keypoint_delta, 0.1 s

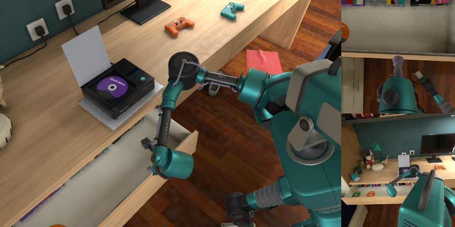R -53 842 422, -47 82 32, 47 -8 88, 40. Camera 1026, 1 79 61, 100 -2 0

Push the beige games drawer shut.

R513551460488486523503491514
